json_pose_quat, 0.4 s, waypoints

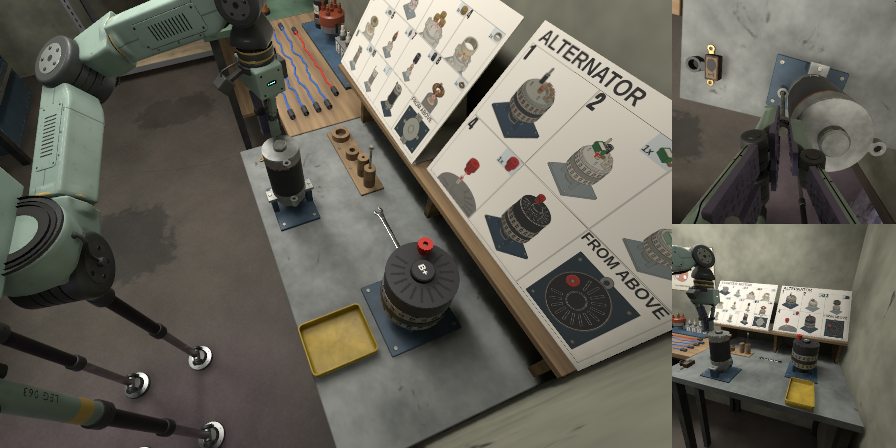R 626 193 210, 0 -1 -100, 26 -97 0, 6. Base. Camera 562 -398 679, 17 54 -82, 93 -35 -4
{"arm": {"position": [0.626, 0.193, 0.210], "rotation": [0.003, 0.991, 0.132, -0.003], "gripper": 0.006}, "base": [0.000, 0.000, 0.000]}

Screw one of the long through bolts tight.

{"arm": {"rotation": [0.002, 0.957, 0.291, -0.001], "gripper": 0.017}}
